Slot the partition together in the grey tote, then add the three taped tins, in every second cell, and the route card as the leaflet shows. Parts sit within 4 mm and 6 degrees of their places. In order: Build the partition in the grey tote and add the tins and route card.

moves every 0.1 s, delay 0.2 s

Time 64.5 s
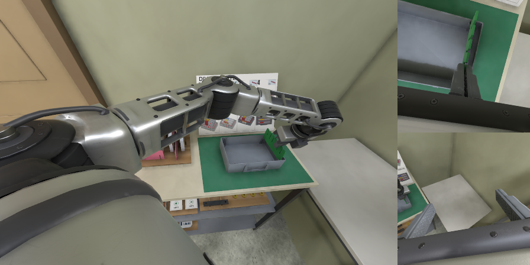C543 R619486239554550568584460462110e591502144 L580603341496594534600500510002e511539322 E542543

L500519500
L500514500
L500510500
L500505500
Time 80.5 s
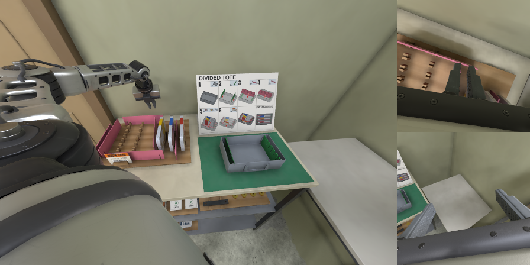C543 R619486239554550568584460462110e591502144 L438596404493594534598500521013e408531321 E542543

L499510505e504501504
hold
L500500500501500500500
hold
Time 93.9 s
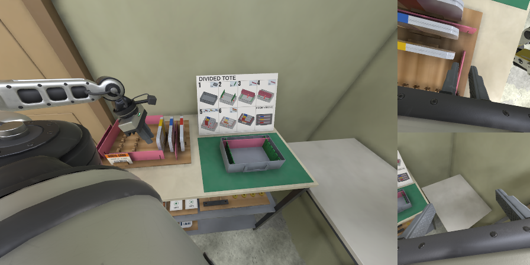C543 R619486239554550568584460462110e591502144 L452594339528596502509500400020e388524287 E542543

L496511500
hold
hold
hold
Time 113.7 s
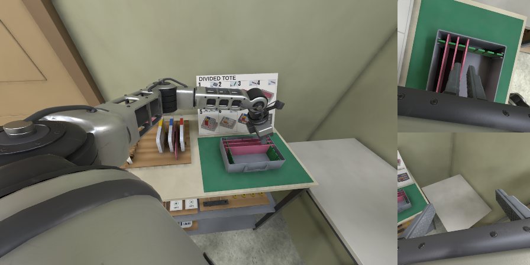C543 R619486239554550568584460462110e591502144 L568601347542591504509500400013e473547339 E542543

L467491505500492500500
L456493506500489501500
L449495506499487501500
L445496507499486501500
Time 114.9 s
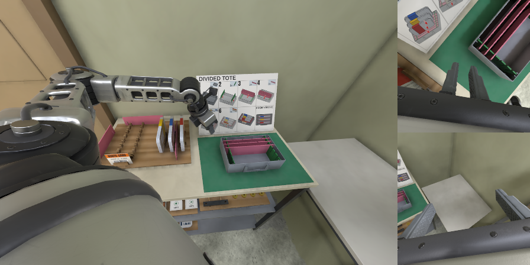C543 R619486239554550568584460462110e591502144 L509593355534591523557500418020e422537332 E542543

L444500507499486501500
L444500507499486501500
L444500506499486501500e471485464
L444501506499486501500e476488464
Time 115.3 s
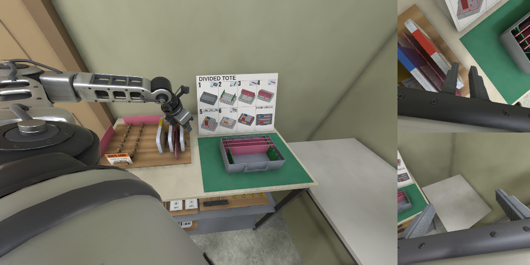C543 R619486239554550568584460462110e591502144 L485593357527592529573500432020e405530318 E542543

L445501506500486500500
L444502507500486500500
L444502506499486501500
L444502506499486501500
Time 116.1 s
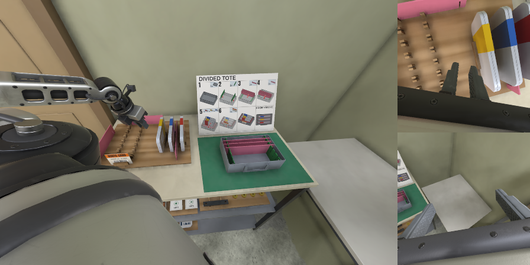C543 R619486239554550568584460462110e591502144 L436595363512593535595500468020e390519290 E542543

L444504506499486501500e498499489
L445505506499486501500e498502492
L445506505500486500500
L447507505500487500500
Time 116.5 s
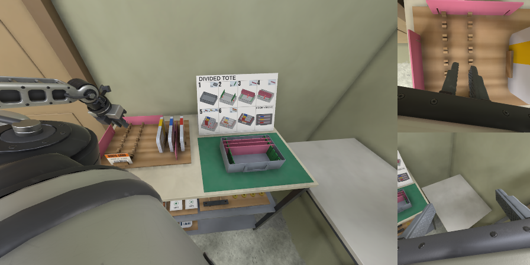C543 R619486239554550568584460462110e591502144 L412596365504593536599500488020e388517283 E542543

L451509505499488501500
L465510504499492501500
L479509502500495500500
L490506501
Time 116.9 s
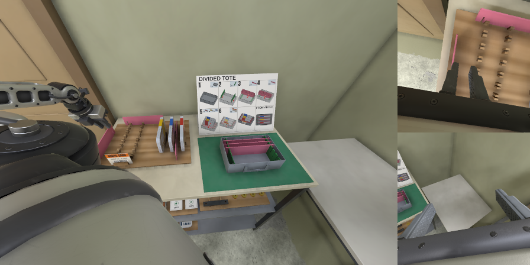C543 R619486239554550568584460462110e591502144 L390600367498594535600500507020e388519282 E542543

hold
L500500500
hold
L500501500
L500508500
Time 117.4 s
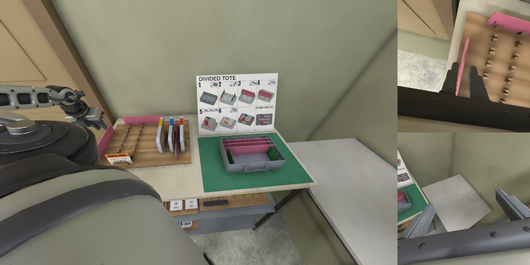C543 R619486239554550568584460462110e591502144 L387602367497593535600500510020e388520283 E542543

L500515499500500501500
L501518499e500507504
L501518500
L500517501
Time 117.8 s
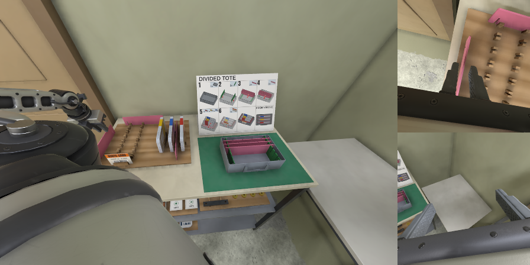C543 R619486239554550568584460462110e591502144 L387606367496593535600500510020e388521284 E542543

L499514500
L500508500
hold
hold
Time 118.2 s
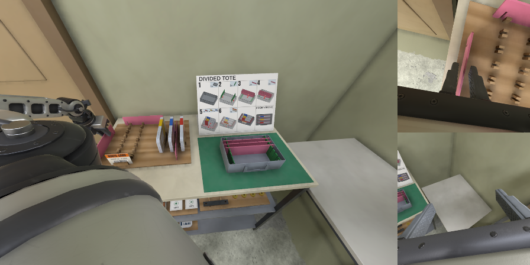C543 R619486239554550567584460462110e591502144 L386613367496593535600500510020e388523286 E542543

L500500500500500500480
hold
hold
hold
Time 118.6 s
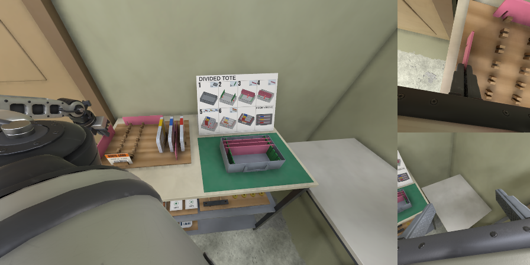C543 R619486239554550568584460462110e591502144 L387613367496593535600500510002e388523287 E542543

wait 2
L500491500
L500481500
L500473499
L501470499
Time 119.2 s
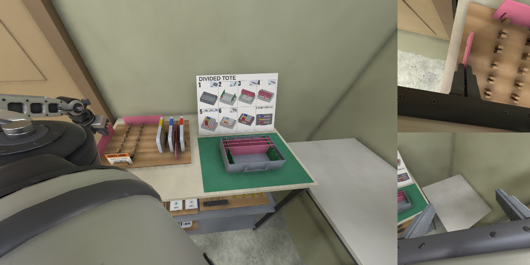C543 R619486239554550567584460462110e591502144 L387610367496593536600500510002e388523286 E542543

L505471500500501500500
L512473499500503500500e499495490
L522476498500506500500
L533479496500508499500
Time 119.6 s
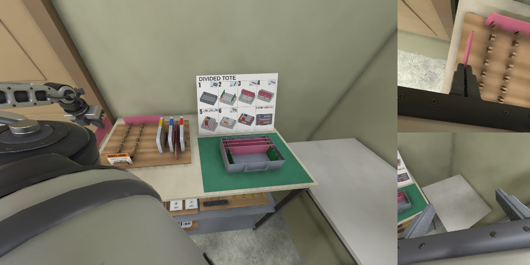C543 R619486239554550567584460462110e591502144 L388598367496593536600501508002e388519282 E542543

L543483494500510500500
L551485494500513500500
L555488493499514500500e501498504
L556490493499514499500e501501508
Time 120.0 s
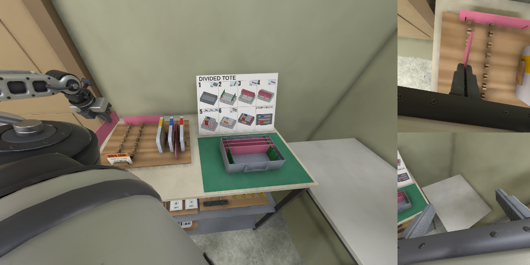C543 R619486239554550567584460462110e591502144 L404589365501593536600501495002e388515279 E542543

L557492493500514499500e502502512
L557494493500514500500e503502517
L557496493500514500500e504505521
L557497493500514499500
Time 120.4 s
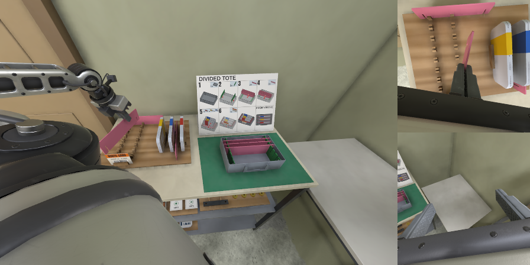C543 R619486239554550567584460462110e591502144 L431585362509593534596501472002e389515284 E542543

L557498492500514499500
L556498492500514500500
L557499492500514500500
L557499493499514499500
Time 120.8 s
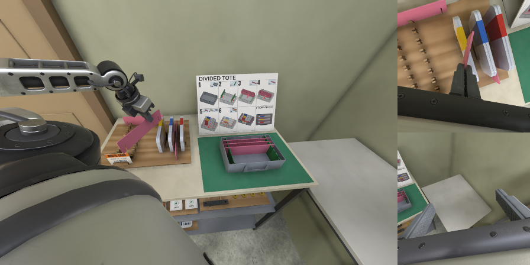C543 R619486239554550568584460462110e591502144 L453584359516593532589501455002e391517292 E542543

L556500493499514499500
L556501492500514500500
L557502491500515500500
L557502492500514500500
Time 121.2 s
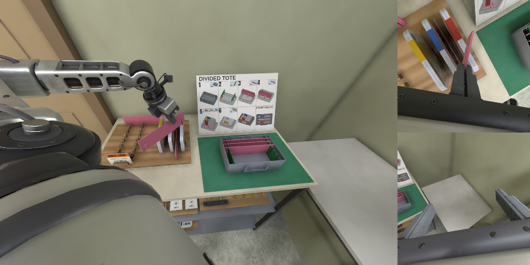C543 R619486239554550567584460462110e591502144 L477583356522594527578500437002e398523309 E542543

L557502493500514499500
L557502492500514499500e543519533
L556503492500514500500
L556503492501514500500
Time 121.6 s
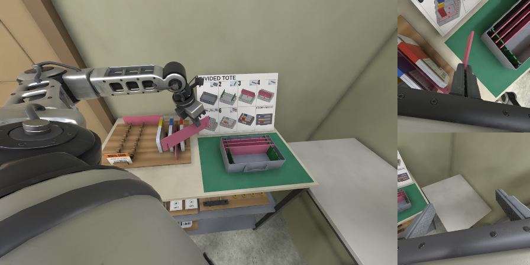C543 R619486239554550567584460462110e591502144 L502584352528594522563500422002e413534326 E542543

L556505491500514500500
L556505491500514499500
L556506492500514499500
L555507492500514499500
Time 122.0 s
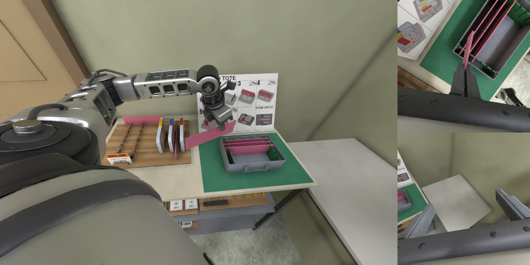C543 R619486239554550567584460462110e591502144 L526586349531594515545500411002e434541337 E542543

L555508492500514499500
L554509492501514499500e551504501
L552511492501513500500
L547513493500511500500
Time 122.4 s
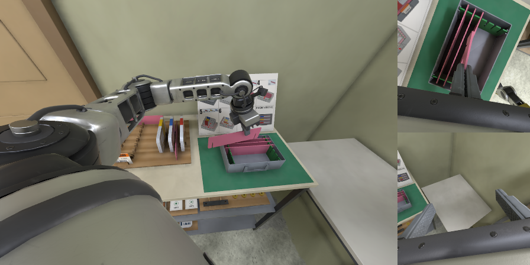C543 R619486239554550567583460462110e591502144 L550590345534594508525499403002e457546341 E542543

L534514495500508499500
L520512498500505499500
L508507500
L502503500
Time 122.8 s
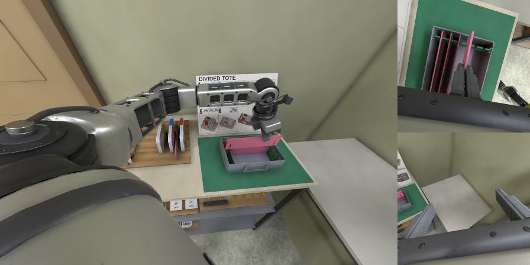C543 R619486239554550567584460462110e591502144 L568595342535594503510500401002e475548339 E542543

hold
hold
L499506500500501500500
L499513500
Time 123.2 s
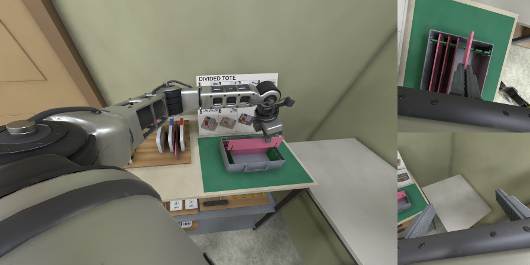C543 R619486239554550567584460462110e591502144 L569596342535593503509500400002e478549338 E542543

L499517500
L500516500
L500514500
L500513500
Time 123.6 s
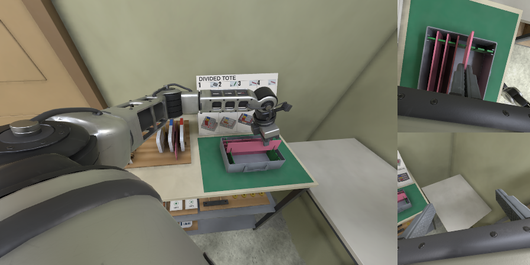C543 R619486239554550568584460462110e591502144 L569602342535593503508500400002e477551338 E542543

L500511500
L500510500
L500512500
L500515500
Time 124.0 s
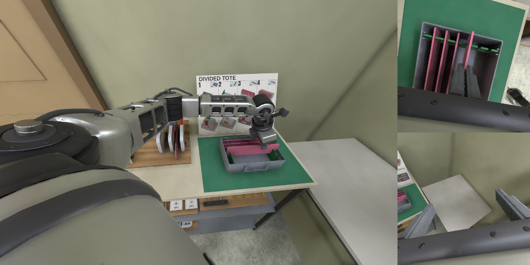C543 R619486239554550568584460462110e591502144 L569607342535593503508500400002e477553337 E542543

L500514500
L500510500
L500505500
hold
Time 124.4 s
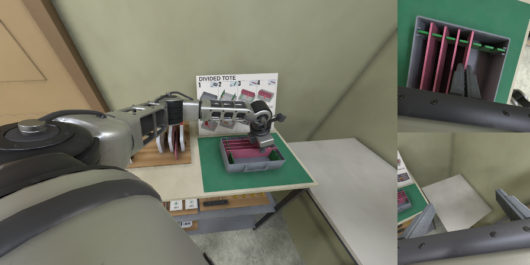C543 R619486239554550568584460462110e591502144 L569613342536593503508500400002e477556336 E542543

hold
L500500500500500500511
hold
hold
hold
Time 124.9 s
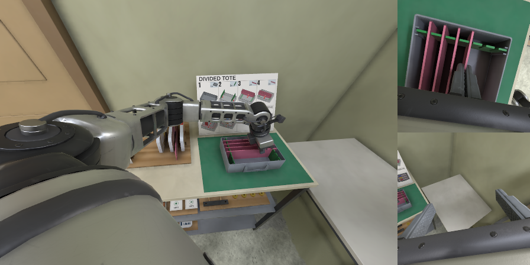C543 R619486239554550568584460462110e591502144 L569614342536593503508500400010e477556336 E542543

hold
hold
L500490500
L500479500
L499471501
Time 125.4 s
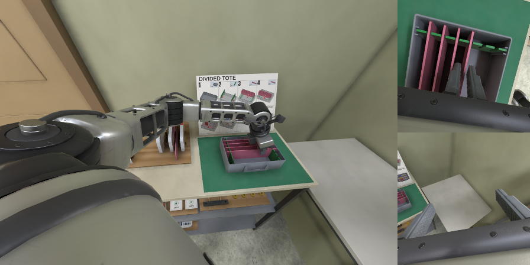C543 R619486239554550568584460462110e591502144 L569614342536593503508500400013e477556336 E542543

L497468501
L492469504
L485473507500500501507
L474476512
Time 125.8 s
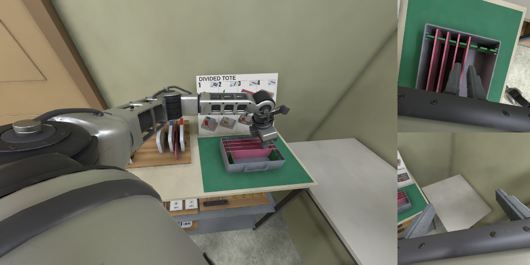C543 R619486239554550568584460462110e591502144 L568602342536593503508500400013e476552338 E542543

L466477515500500502500
L458481519
L455483521499500502500
L453487521499500502500
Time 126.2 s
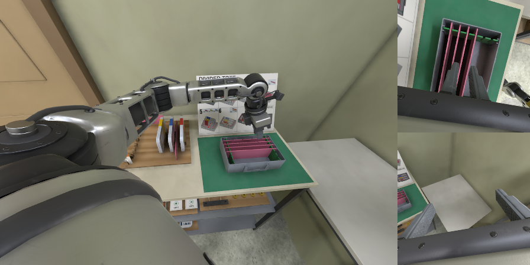C543 R619486239554550568584460462110e591502144 L558591347534594503509500400020e467547340 E542543

L453489521500500502500
L451492521500500503500
L452492522
L452494522499500502500
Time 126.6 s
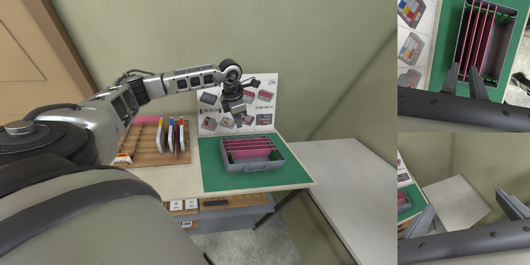C543 R619486239554550568584460462110e591502144 L538585356532595503509500400020e450543341 E542543

L451496522499500503500
L451497522500500503500
L451498522500500502500
L451499522500500502500
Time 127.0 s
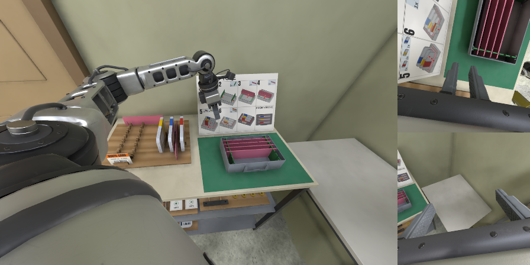C543 R619486239554550568584460462110e591502144 L517582365529596502509500400020e435540337 E542543

L451500522500500502500
L451501522500500503500
L451502522
L451503523500500502500
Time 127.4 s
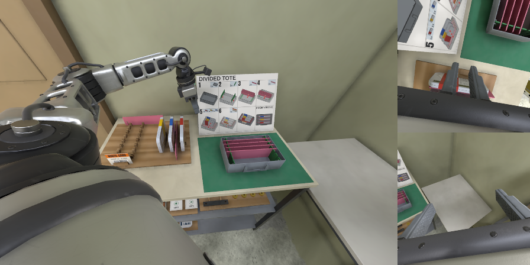C543 R619486239554550568584460462110e591502144 L495582375526596502509500400020e423537332 E542543

L451504522500500502500
L452506522500500503500
L452507522
L452510522500499502500
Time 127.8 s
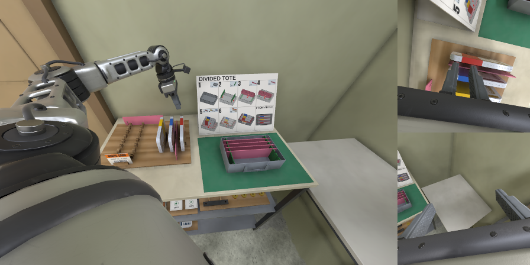C543 R619486239554550568584460462110e591502144 L474583384523597502508500400020e416534328 E542543

L452512521500499503500
L453515521500500503500
L455518520
L462523518500500502500
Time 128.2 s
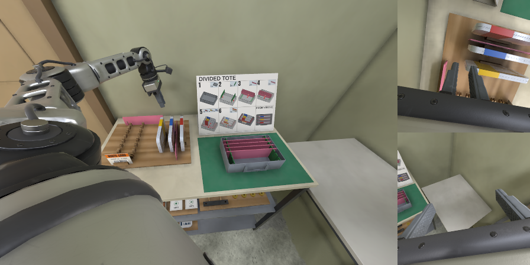C543 R619486239554550568584460462110e591502144 L453587394520598502509500400020e414534326 E542543

L469525514
L481524509
L491519505
L497511502
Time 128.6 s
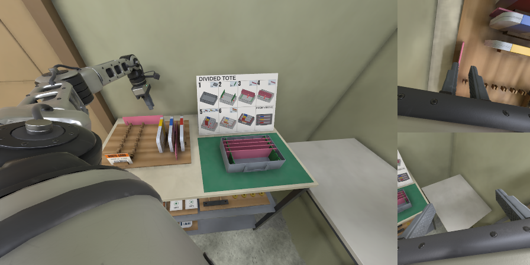C543 R619486239554550568584460462110e591502144 L436596401518598501509499400020e418537329 E542543

L500504500500500501500
L500500500
hold
L500501500
